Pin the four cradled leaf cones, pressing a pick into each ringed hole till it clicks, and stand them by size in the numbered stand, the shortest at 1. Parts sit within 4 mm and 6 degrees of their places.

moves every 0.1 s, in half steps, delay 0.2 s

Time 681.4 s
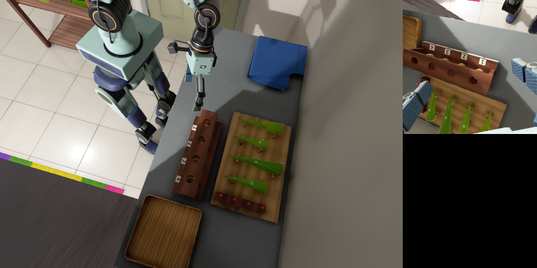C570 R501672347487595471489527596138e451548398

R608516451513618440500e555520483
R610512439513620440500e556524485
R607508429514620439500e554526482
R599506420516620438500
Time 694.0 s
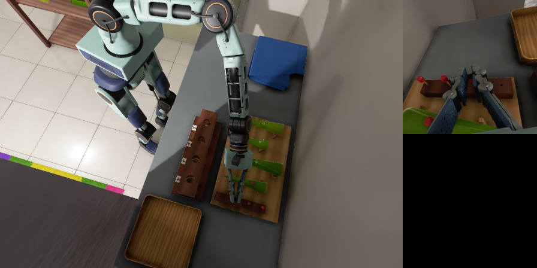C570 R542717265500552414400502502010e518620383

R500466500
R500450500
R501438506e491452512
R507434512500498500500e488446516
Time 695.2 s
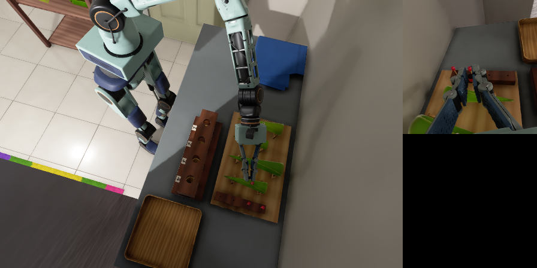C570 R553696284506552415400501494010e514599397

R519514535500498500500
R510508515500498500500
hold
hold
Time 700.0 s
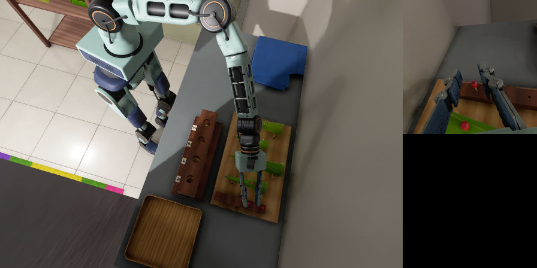C570 R555709261510552415401501489034e516617380

hold
R501518502
R501534502499500498500
R500536500
R500528500
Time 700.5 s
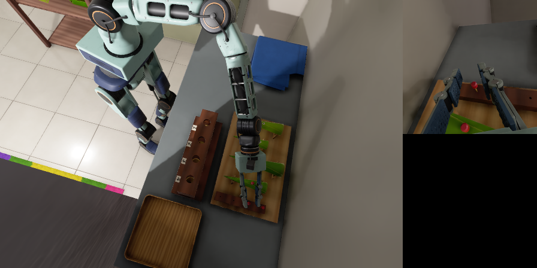C570 R555710261510552415401501489034e517618380

R500516500
hold
hold
hold
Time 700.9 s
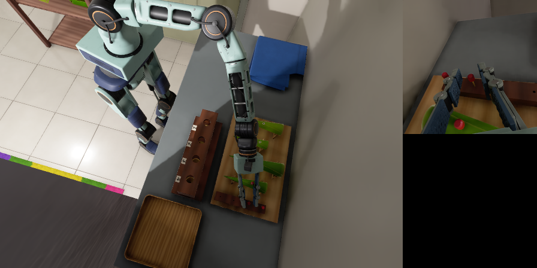C570 R555717261510551415401502489034e518624380

R500500500500500500467
hold
hold
hold
hold
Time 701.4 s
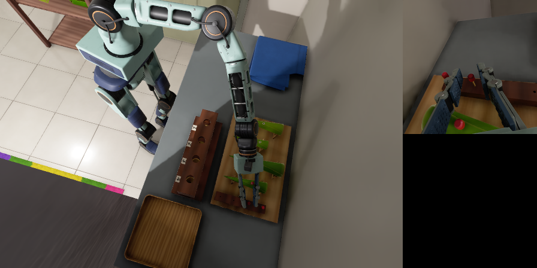C570 R555717261510551415401502489027e518624380

hold
hold
hold
R500494500
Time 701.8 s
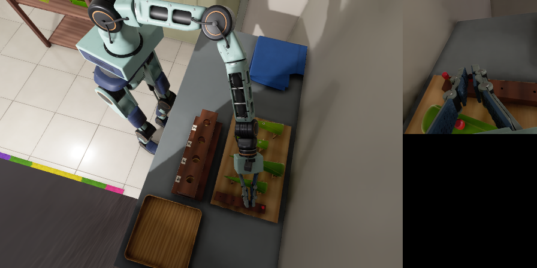C570 R555717261510551415401502489010e518624380

R500482500
R500466500
R500450500
R501436506
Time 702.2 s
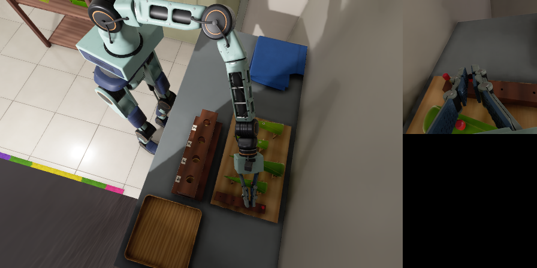C570 R555715261510551415401502489010e517623380

R502428512501498502500
R508434530
R511450553502496499500
R517468575500496500500
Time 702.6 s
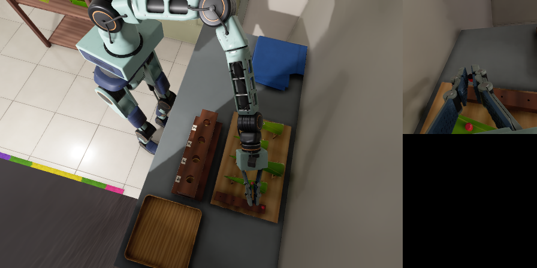C570 R555702262511551415401502488010e515611382

R519486592501496502500e502474574
R521498600501496502500e502480577
R521500603500496500500e496480571
R522502605500494500500
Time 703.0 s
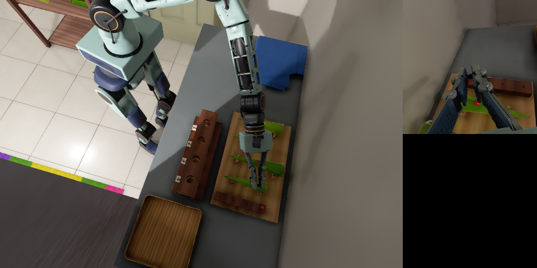C570 R559694278514552416401502485010e514601394

R522502605503494501500
R521502603503496501500
R521506600503496501500
R520514585501496502500
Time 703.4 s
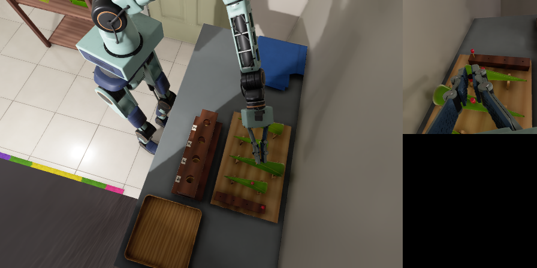C570 R563694300518553417402502480010e513597409

R513524561501496502500
R507522533
R502512512
hold
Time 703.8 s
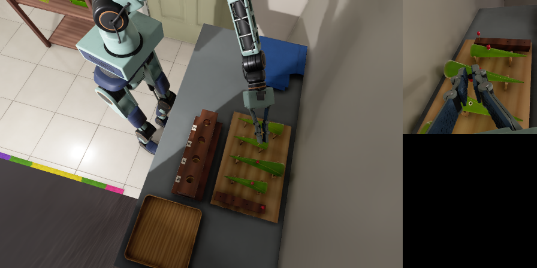C570 R567697319520554418403501478010e511595418

hold
R511502508
R522502515
R521502513
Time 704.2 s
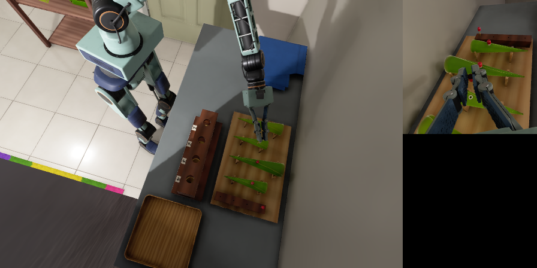C570 R567699320520554418403501477010e511596419

R515504510
R505506504
R503508501
R502510499
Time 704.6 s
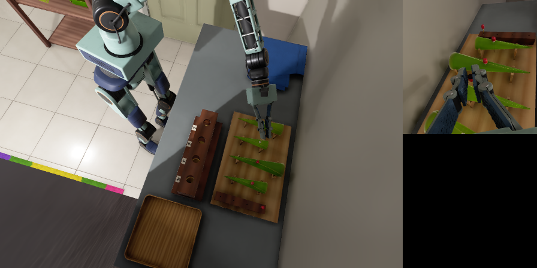C570 R571699323520554418403501477010e512597418

R500512500
hold
hold
hold
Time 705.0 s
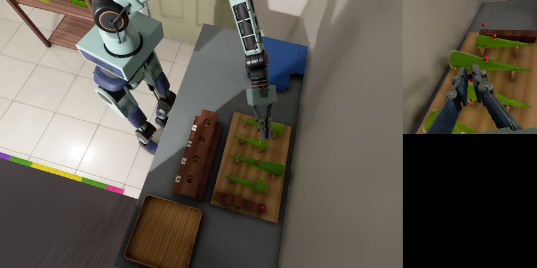C570 R572701323520554418403501477010e512598418

R500514500
R500530500
R500542500e514538513
R500546500
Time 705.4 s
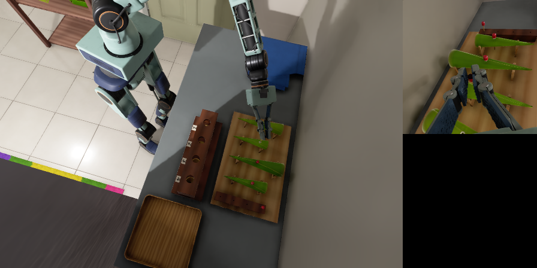C570 R571703323520554418403501477010e513599418

R500538500
R500528500
R500520500
R500514500
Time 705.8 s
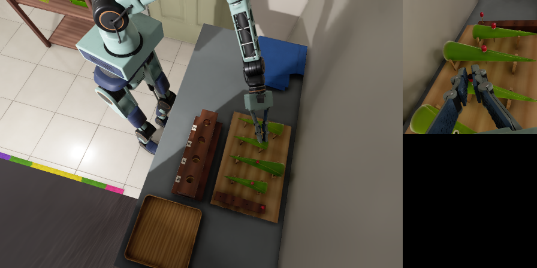C570 R572712323520554418403501477010e516607420

R500508500
hold
hold
R500502500500500500523
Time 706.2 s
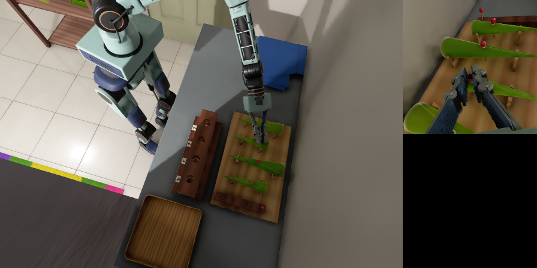C570 R571715323520554418403501477010e517610420

hold
hold
R500500500
hold
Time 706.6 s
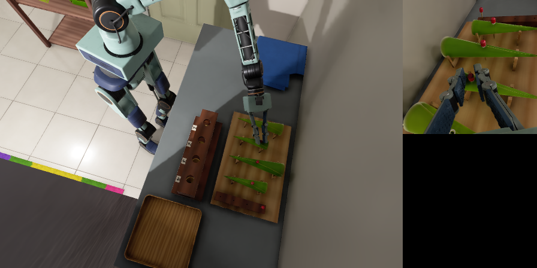C570 R572715323520554418403501477025e517610420

hold
R501490497
R500472491
R497464465
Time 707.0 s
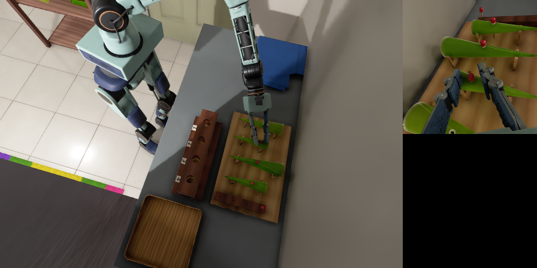C570 R572715323520554418403501477033e517610420

R495470429503500501500
R494482403
R495490393504500500500
R495496393504500500500
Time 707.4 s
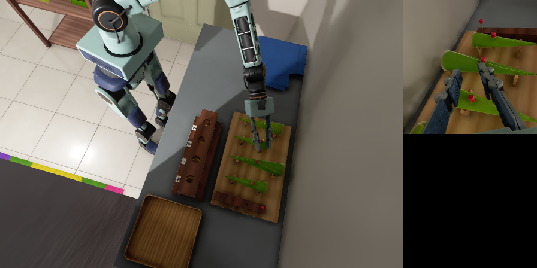C570 R571708309520555419403501477033e516606411

R494498391504500500500
R494500391503498501500
R494500391503498501500
R495502393505500502500
